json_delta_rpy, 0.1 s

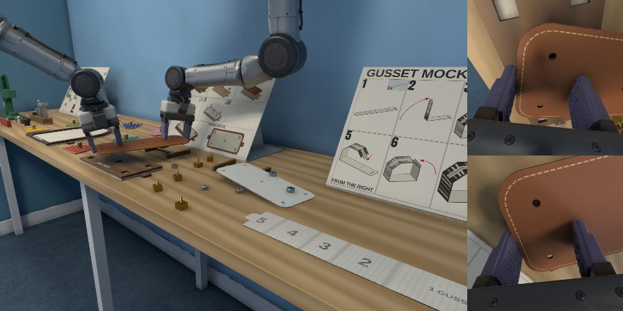R 132 69 62, -11 13 -99, -64 75 16, 58. L -8 218 59, 10 -12 -99, 64 -75 16, 59. Base. Camera -779 -334 275, 94 22 -27, 23 -97 -1

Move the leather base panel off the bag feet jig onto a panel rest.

{"right": {"position": {"x": 0.4, "y": -5.0, "z": 0.2}, "rotation": {"roll": 0.0, "pitch": 0.0, "yaw": -4.1}, "grip": 0.59}, "left": {"position": {"x": 11.8, "y": 3.0, "z": 0.0}, "rotation": {"roll": 0.0, "pitch": -0.2, "yaw": -4.1}, "grip": 0.60}}
